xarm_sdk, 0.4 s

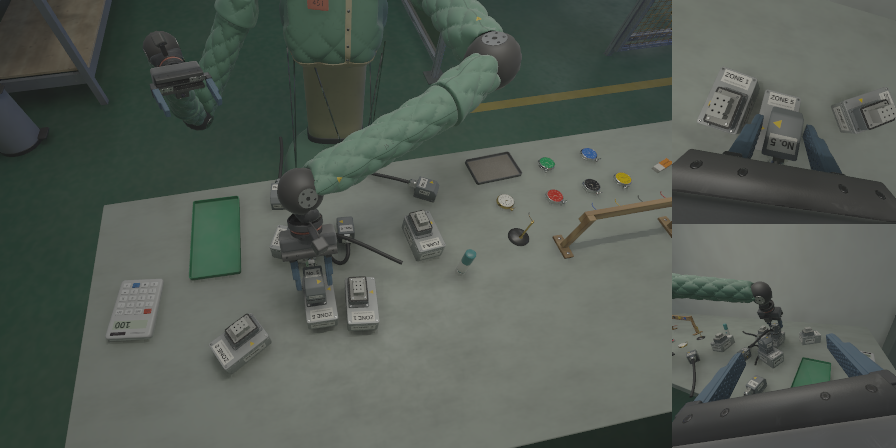R 634 -322 269, 85 51 -10, 52 -84 17, 110. L 1009 -37 116, 50 9 -86, 18 -98 0, 55. Camera 1344 15 875, -53 -1 -85, 0 100 -1
right.set_servo_cartesian([633.9, -321.8, 268.7, 119.9, -78.5, 91.5])
right.set_gripper_position(850)
left.set_servo_cartesian([1008.8, -37.0, 116.3, -179.8, -30.2, 10.0])
left.set_gripper_position(424)

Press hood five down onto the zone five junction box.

right.set_servo_cartesian([634.2, -321.8, 268.2, 119.8, -78.4, 91.7])
left.set_servo_cartesian([1009.8, -37.4, 147.1, -179.8, -30.2, 10.0])
